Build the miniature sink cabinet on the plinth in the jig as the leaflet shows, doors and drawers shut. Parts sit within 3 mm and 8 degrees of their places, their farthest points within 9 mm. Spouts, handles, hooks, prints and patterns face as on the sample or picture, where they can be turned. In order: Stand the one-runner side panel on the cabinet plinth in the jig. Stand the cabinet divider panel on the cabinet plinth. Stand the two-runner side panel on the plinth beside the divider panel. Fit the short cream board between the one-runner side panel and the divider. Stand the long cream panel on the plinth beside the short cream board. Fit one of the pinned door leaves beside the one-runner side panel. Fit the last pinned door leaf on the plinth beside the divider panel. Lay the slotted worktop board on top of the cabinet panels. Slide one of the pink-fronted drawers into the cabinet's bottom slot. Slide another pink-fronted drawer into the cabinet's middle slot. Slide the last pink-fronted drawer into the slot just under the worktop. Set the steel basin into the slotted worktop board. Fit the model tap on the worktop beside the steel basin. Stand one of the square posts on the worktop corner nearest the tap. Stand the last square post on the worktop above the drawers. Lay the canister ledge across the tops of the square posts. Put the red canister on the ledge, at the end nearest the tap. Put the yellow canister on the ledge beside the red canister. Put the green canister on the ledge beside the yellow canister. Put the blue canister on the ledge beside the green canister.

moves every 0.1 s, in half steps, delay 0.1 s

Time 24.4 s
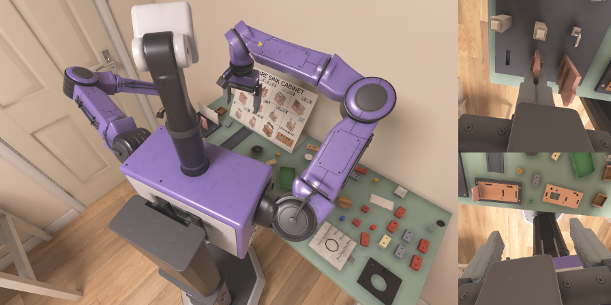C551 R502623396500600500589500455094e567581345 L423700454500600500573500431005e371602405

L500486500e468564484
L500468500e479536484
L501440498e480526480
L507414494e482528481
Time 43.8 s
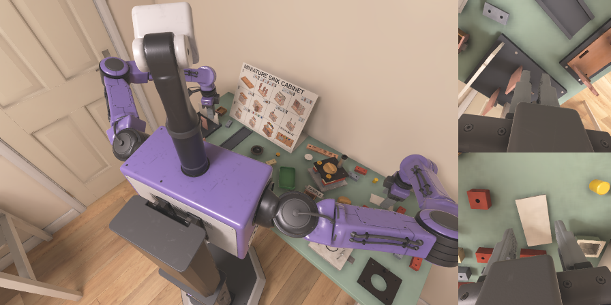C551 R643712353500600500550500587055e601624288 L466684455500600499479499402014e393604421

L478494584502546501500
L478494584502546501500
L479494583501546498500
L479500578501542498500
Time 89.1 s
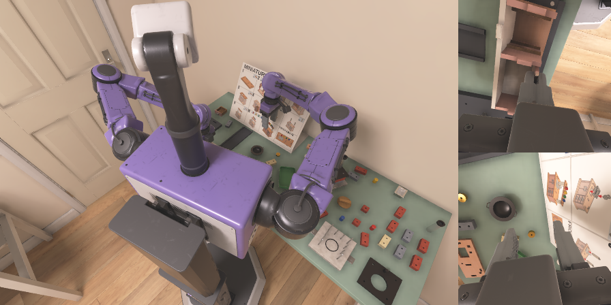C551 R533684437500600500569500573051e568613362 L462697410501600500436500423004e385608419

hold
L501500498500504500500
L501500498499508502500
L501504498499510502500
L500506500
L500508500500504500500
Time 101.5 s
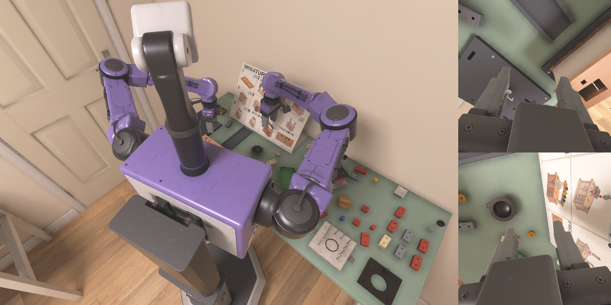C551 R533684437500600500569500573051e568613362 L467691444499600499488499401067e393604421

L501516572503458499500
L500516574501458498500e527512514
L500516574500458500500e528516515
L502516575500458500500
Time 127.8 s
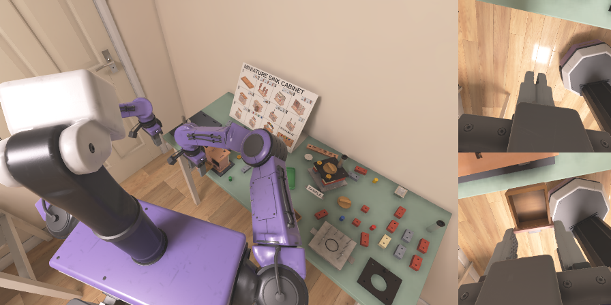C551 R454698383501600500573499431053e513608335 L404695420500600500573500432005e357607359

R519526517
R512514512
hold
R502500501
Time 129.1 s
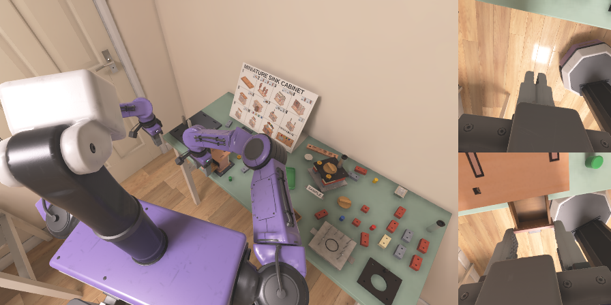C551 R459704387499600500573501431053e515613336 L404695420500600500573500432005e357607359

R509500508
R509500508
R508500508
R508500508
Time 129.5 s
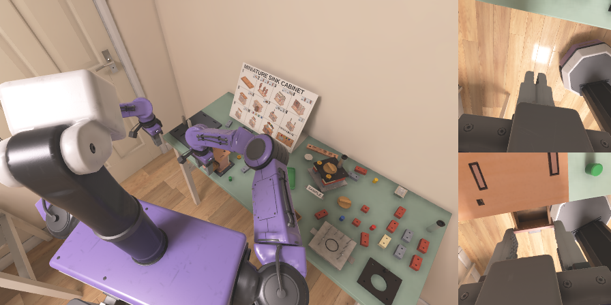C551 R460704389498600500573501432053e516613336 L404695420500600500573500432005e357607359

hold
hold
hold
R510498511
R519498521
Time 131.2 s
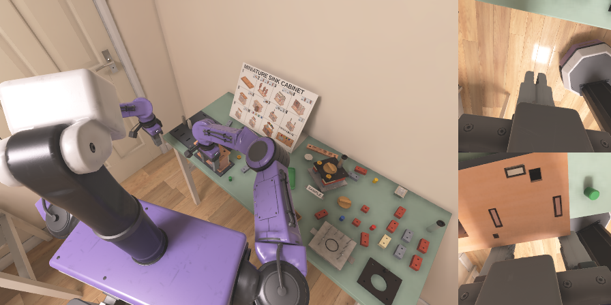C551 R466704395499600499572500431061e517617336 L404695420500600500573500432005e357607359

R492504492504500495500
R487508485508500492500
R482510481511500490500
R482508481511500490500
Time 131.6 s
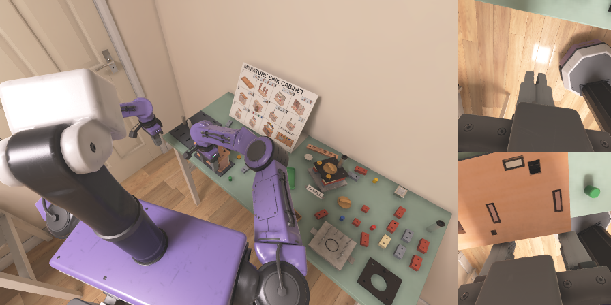C551 R465705394501600501572500431061e516615336 L404695420500600500573500432005e357607359

R489506486
R494502493
hold
R501500498500500500460
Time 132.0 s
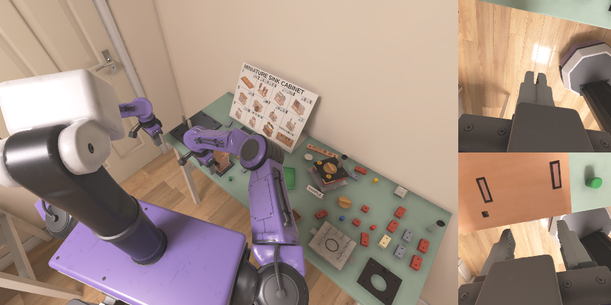C551 R462706391506600506572500431061e513613336 L404695420500600500573500432005e357607359

R501500498500500500460
R500500500500500500464
hold
hold
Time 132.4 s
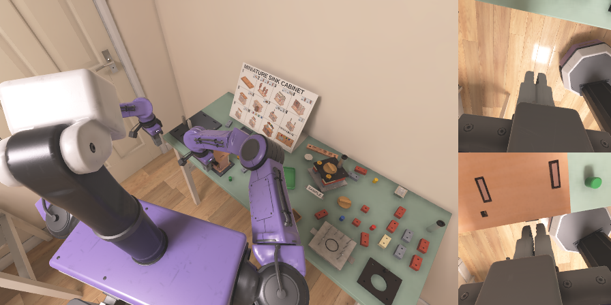C551 R463706391506600506572500431005e513613336 L404695420500600500573500432005e357607359

R505500504
R511500509
R515500515
R519500517
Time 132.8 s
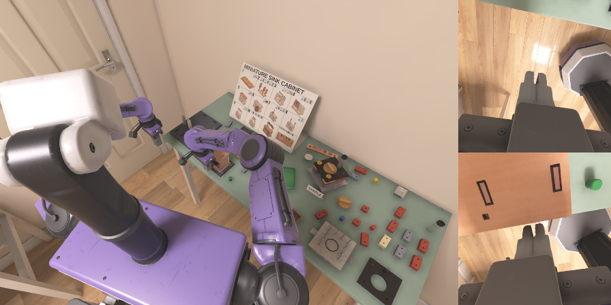C551 R463706392506600506572500431005e513613336 L404695420500600500573500432005e357607359

R515498515
R511498509
hold
R501500503
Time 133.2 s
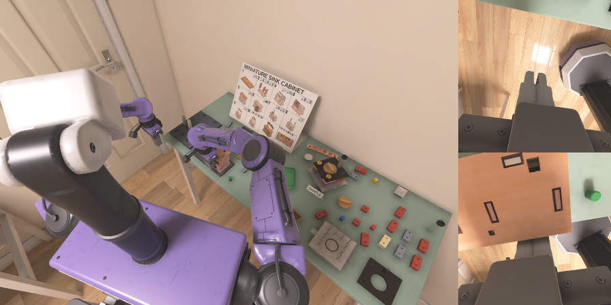C551 R466706395506600506572500431005e514614336 L404695420500600500573500432005e357607359

hold
R500500500
hold
hold
R493494490
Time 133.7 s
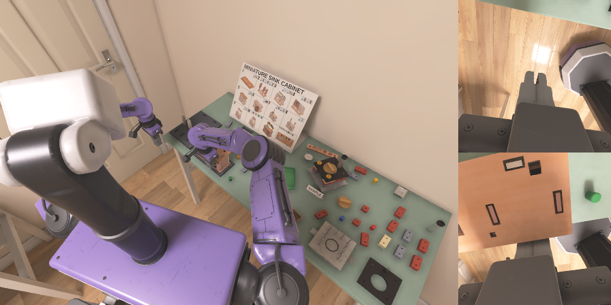C551 R466706395506600506572500431005e514614336 L404695420500600500573500432005e357607359

R486488483
R484472482e502478496
R491456485e509472495
R506436485500502500500e521458492
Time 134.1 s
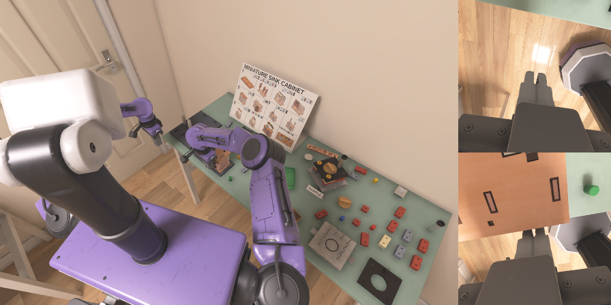C551 R464704393506600506572500431005e513612335 L404695420500600500573500432005e357607359

R522428479500502500540e535444485
R548438464497504501540e557438479
R568456449497504501540e573438473
R587482436497506503532e586446468
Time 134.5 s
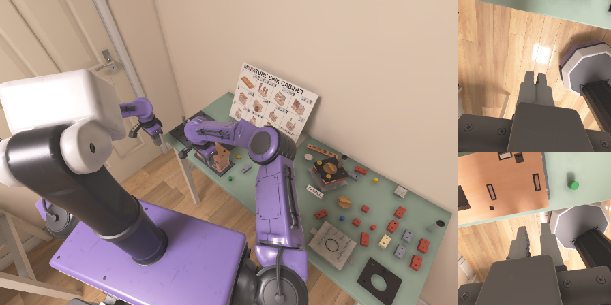C551 R467692389506600506572500430035e520602333 L404695420500600500573500432005e357607359

R598502427497506503500e590456463
R604516423497508503500e592466460
R604520421496508500500e590472454
R604520421496508500500e587480451
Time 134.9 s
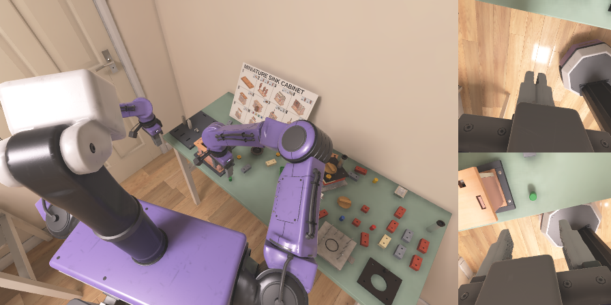C551 R484691376504600505569501427067e536593326 L404695420500600500573500432005e357607359

R603520421495506502500e585484446
R604520423497506503500e586488439
R604520423497506503500e584492434
R604520423497508501500e582498429
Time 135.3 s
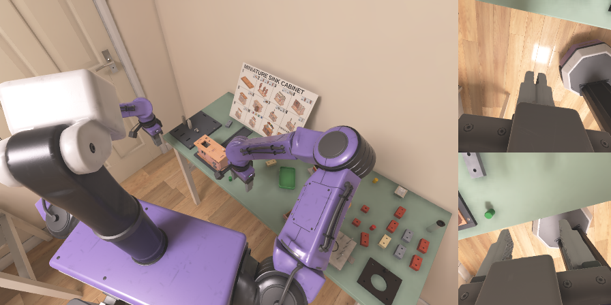C551 R503694362503600503566501425067e552590316 L404695420500600500573500432005e357607359

R604520423497508501500e578502423
R603520421496508500500e575508415
R602520422495508502500e573516408
R599520423e568520401
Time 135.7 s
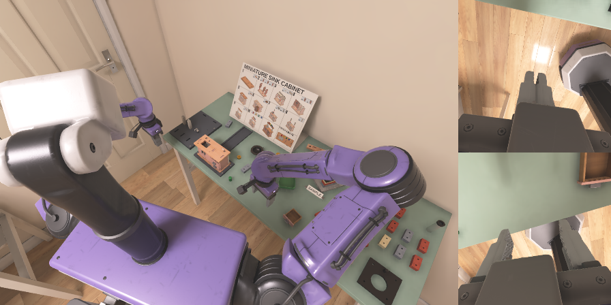C551 R522698348502600502562501421067e567590301 L404695420500600500573500432005e357607359

R594524430497506501500e560524402
R576536442
R553548458497504501500
R530550476
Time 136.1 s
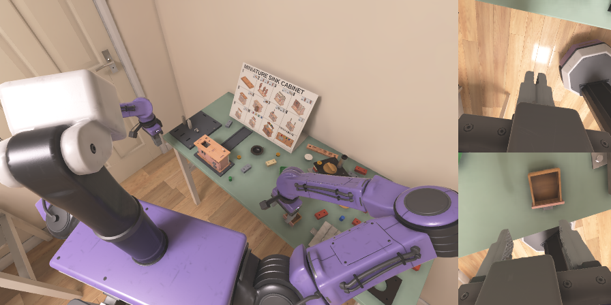C551 R539702335500600501559501419067e579594283 L404695420500600500573500432005e357607359

R513542490
R505526498
hold
hold
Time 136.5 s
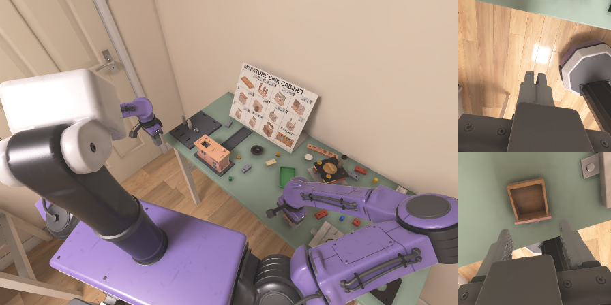C551 R542710332500600500558500419067e580598284 L404695420500600500573500432005e357607359

hold
hold
R499512502
R500524504e503516514
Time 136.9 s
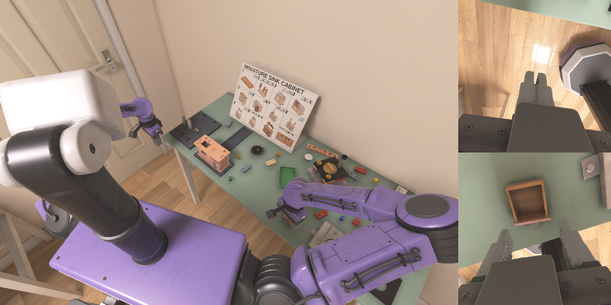C551 R543710332500600500558500419067e580598284 L404695420500600500573500432005e357607359

R501532503501502498500
R502532501
R500520500
hold
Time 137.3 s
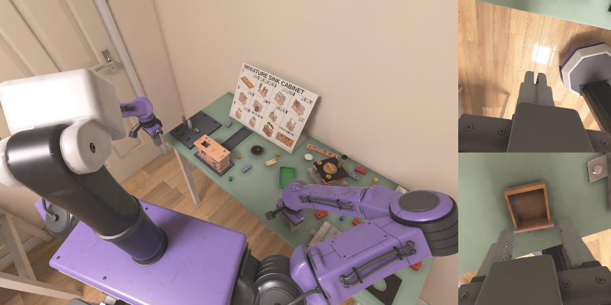C551 R543715333501600500557500418067e580601287 L404695420500600500573500432005e357607359

hold
R500500500500500500460
R500500500500500500460
R500500500500500500460
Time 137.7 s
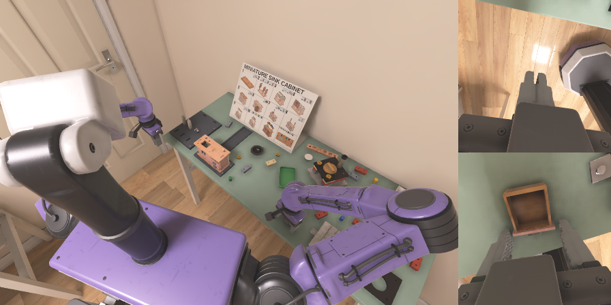C551 R543716333501600500557500418055e580601288 L404695420500600500573500432005e357607359

R500500500500500500490
R500500500500500500490
R500500500500500500490
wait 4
R500488500
R497474501
R486456507500498500500
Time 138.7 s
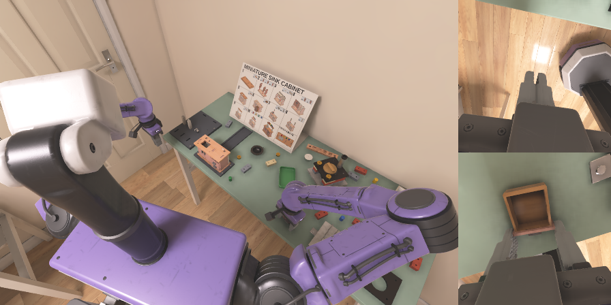C551 R543716333501600500557500418053e580601288 L404695420500600500573500432005e357607359

R469446515e490474498
R443448530500496500500
R422460544500494500500
R406468555500494500500
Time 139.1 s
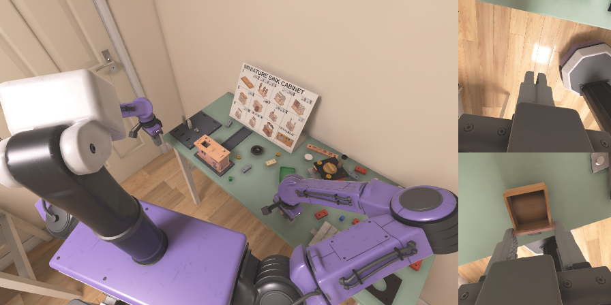C551 R538707335501600500558500419053e578596288 L404695420500600500573500432005e357607359

R398472558499494502500e440482583
R394470558499494502500e438488577
R394472558501492503500e436494572
R394470558e428494569
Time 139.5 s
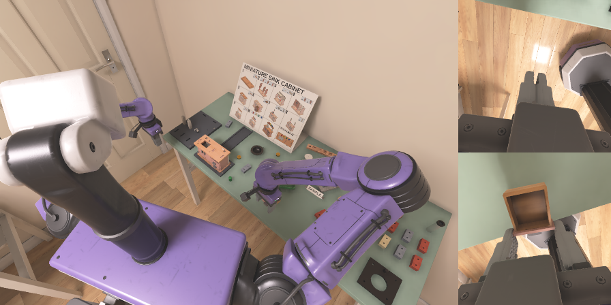C551 R520701346501600499562499421053e567591304 L404695421500600500573500432005e357607359

R394472558501494503500e426498564
R393470560501494503500e426502559
R395472561502492501500e424506554
R395470561502492501500e424510550
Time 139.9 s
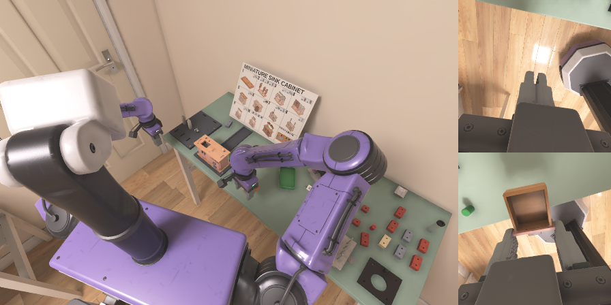C551 R500696357501600500565499424053e553591316 L404695420500600500573500432005e357607359

R395472559500494500500e421514546
R395470559500494500500e419516541
R395472559502494501500e416518537
R395472559502492501500e414522532
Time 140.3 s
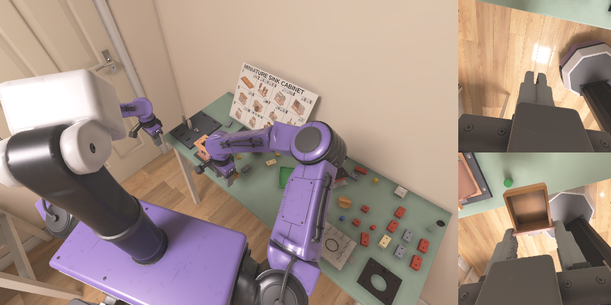C551 R481691368501600499568499427053e538593325 L404695420500600500573500432005e357607359

R396474557e413528529
R408488551502494501500
R424506543
R450532530502496501500
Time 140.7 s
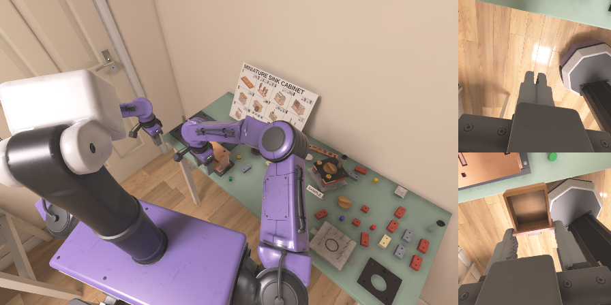C551 R461686378501600499571499430053e522598331 L404695420500600500573500432005e357607359

R474552519
R497558516
R512550516e500536511
R518536519
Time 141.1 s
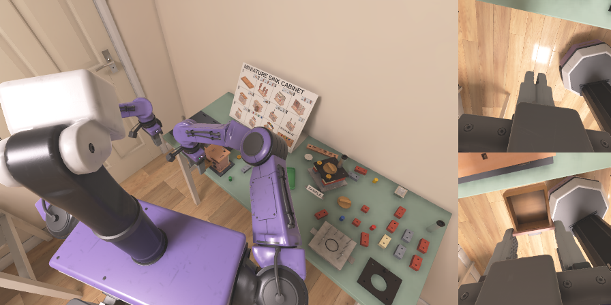C551 R454694383501600499572499431053e513605334 L404695420500600500573500432005e357607359

R521526518
R514514513
hold
hold
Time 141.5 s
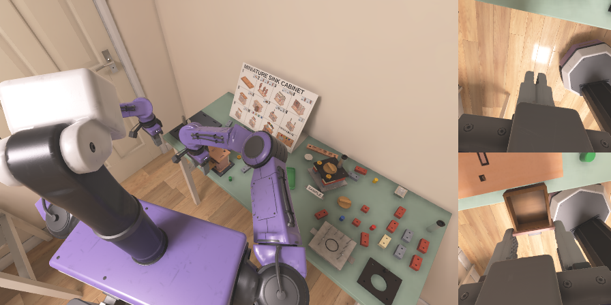C551 R458699386501600500572500431053e514610335 L404695420500600500573500432005e357607359

hold
R502498501
R505498504
R508498508499500502500
R509500508
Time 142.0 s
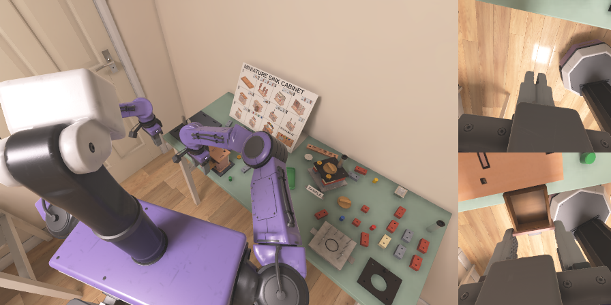C551 R458699387501600500572500431053e514610335 L404695420500600500573500432005e357607359

R509500508
R511500509
R511500509
R509498508
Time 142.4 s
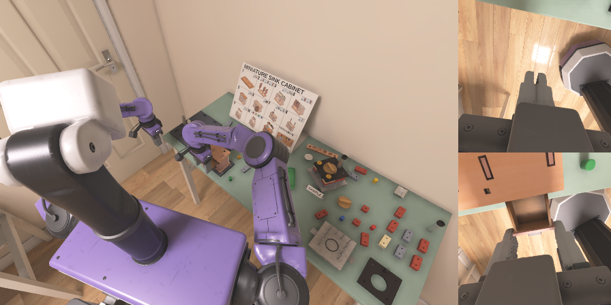C551 R460699388500600500572500431053e515610335 L404695420500600500573500432005e357607359

R508498508
hold
hold
hold
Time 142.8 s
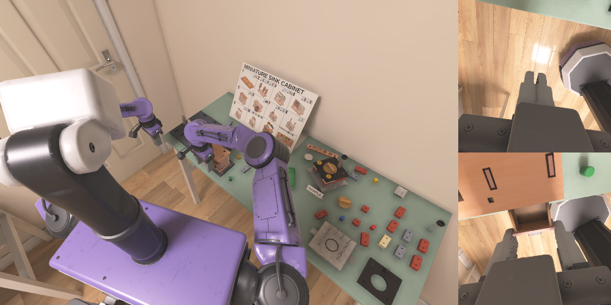C551 R461699390500600500572500431053e516611335 L404695420500600500573500432005e357607359

R510500511
R520502520
R527502527498500499500
R527502527
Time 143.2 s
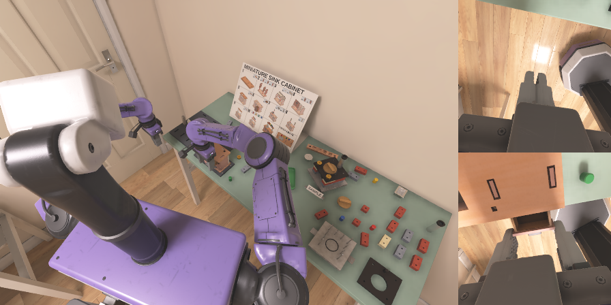C551 R463699392500600500572500431053e516612335 L404695420500600500573500432005e357607359

R518500519
hold
hold
R500500500
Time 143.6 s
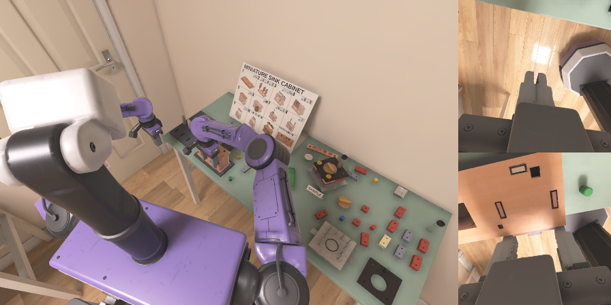C551 R466699395500600499572499431053e516613336 L404695420500600500573500432005e357607359

hold
R500500500500500500510
R500500500500500500508
R499500497
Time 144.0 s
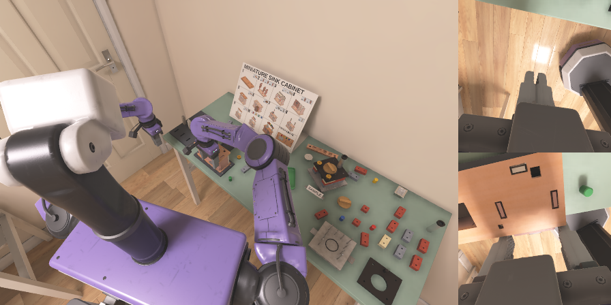C551 R466699395500600499572499431063e516614336 L404695420500600500573500432005e357607359

R494500493503500497500e501496498
R489500486508500492500e495488498
R482500481510500491500
R482500481510500491500
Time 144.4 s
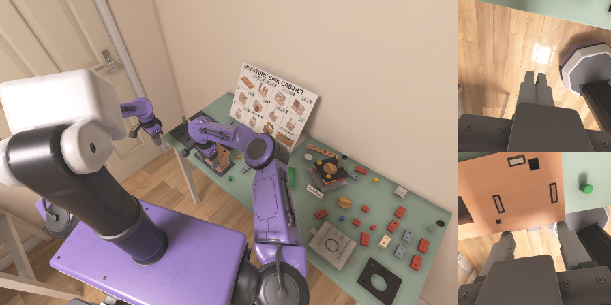C551 R465700394503600502572499431061e516613336 L404695420500600500573500432005e357607359

R489500486507500494500
hold
hold
R500500500500498500460
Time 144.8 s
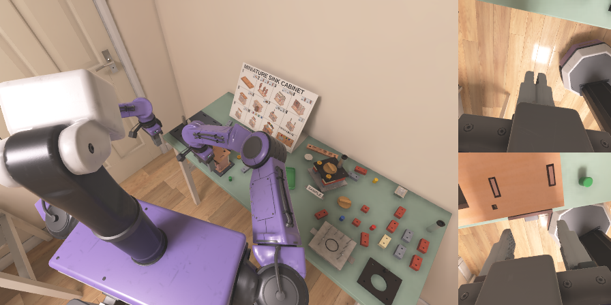C551 R463700391506600506572499431061e514610335 L404695420500600500573500432005e357607359

R500500500500498500460
R500500500500500500464
hold
hold
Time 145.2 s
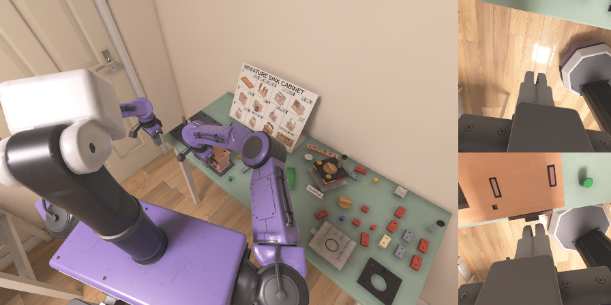C551 R463700392506600506572499431005e514610335 L404695420500600500573500432005e357607359

R505500504
R509500508
R516500514
R517500516
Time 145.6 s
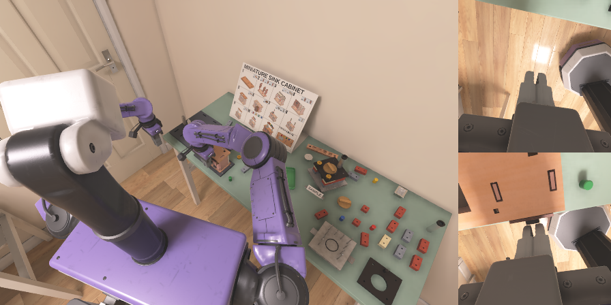C551 R464700393506600506572499431005e514610335 L404695420500600500573500432005e357607359

R514500513
R509500510
hold
hold
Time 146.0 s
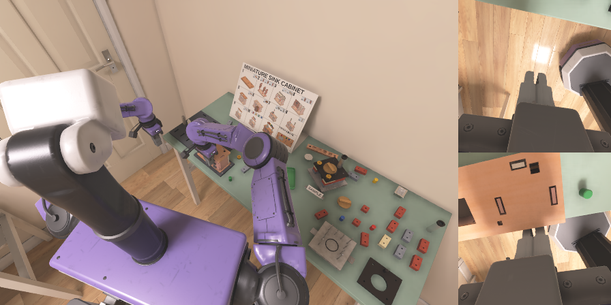C551 R466700395506600506572499431005e515611335 L404695420500600500573500432005e357607359

hold
R493494490
R488488484
R486476483
R491466485
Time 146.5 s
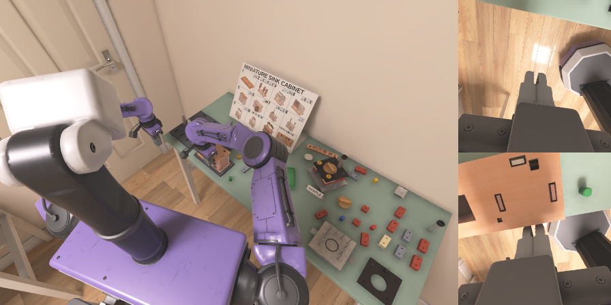C551 R465699394506600506572499431005e514610335 L404695420500600500573500432005e357607359

R512458483499500502500e527470492
R536460479
R567470471496500505500
R589482461493500506500e591464477
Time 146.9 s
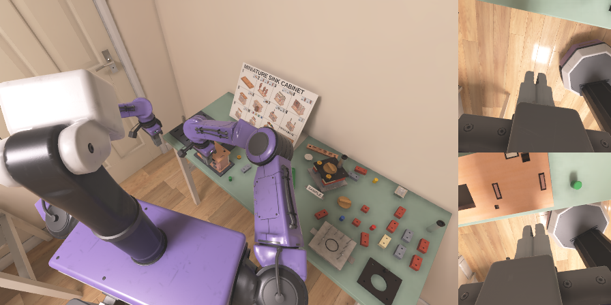C551 R466692391506600506572500431005e518604333 L404695420500600500573500432005e357607359

R604492452493500506500e604472471
R605498450493500506500e602478466
R591508457494500504500e586488468
R569520467494500504500
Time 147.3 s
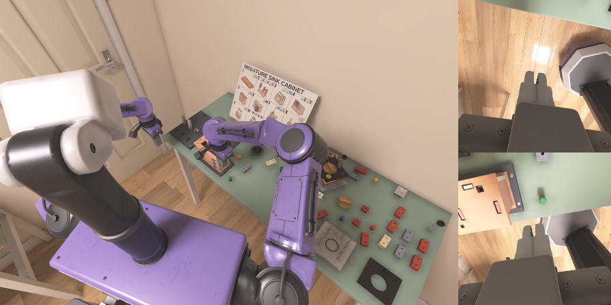C551 R484690383502600503572500431005e536598328 L404695420500600500573500432005e357607359

R542528479
R522530490
R508522497
hold
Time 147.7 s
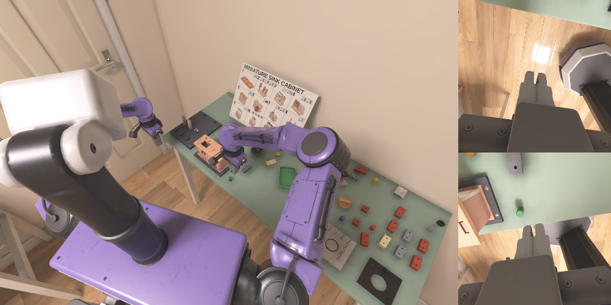C551 R493694378500600500573500431005e544598325 L404695420500600500573500432005e357607359

hold
hold
B501500500
B508500500
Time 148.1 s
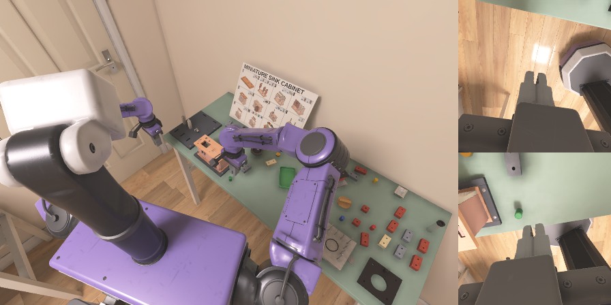C551 R493695378500600500572500431005e544599326 L404695420500600500573500432005e357607359

B522500500
B537500500
B549500501
B556500501
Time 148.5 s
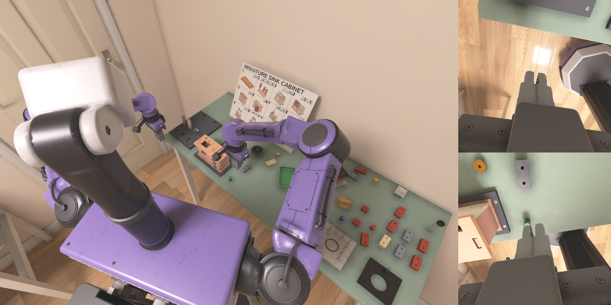C551 R497695387501600501572500431005e547599333 L407695430500600501573500432005e359607367

B558500501
B555500501
B547500501
B534500501
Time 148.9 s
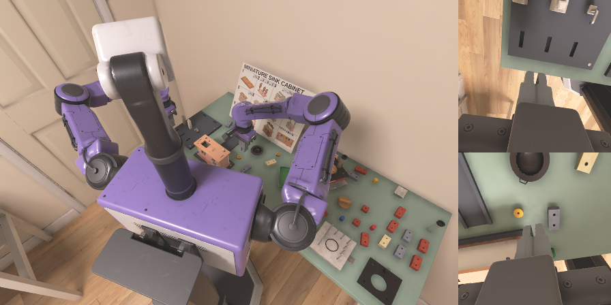C551 R505695411500600500573500431005e555599356 L415696454500600500573500432005e367607390

B519500500
hold
hold
hold
